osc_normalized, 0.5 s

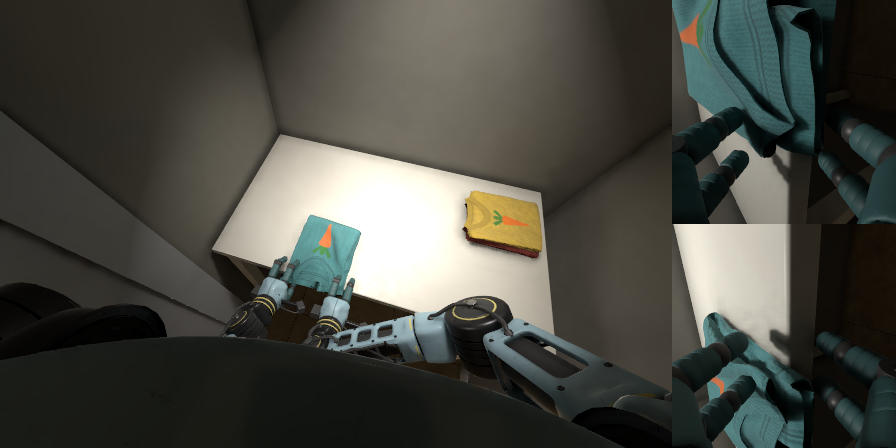R 319 34 3, 81 -9 -58, -57 7 -82, 47, tips 19 -33 130, 19 31 131, -19 30 130, -19 -30 130. L 338 193 4, 82 -9 -57, -57 6 -82, 57, tips 19 37 131, 19 -36 131, -19 -36 131, -19 35 131. Base. Camera 116 14 719, 49 10 -87, 19 -98 0

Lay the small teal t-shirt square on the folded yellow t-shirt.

[-0.013, 0.000, -0.014, 0.000, 0.000, 0.000, 0.24, 0.000, -0.048, 0.021, 0.000, 0.102, 0.031, 0.000, 0.097, 0.031, 0.000, -0.108, 0.033, -0.019, -0.001, -0.015, 0.000, 0.000, 0.000, 0.71, 0.000, -0.108, -0.016, 0.000, 0.120, -0.028, 0.000, 0.120, -0.028, 0.000, -0.120, -0.028, 0.000, 0.000, 0.000]
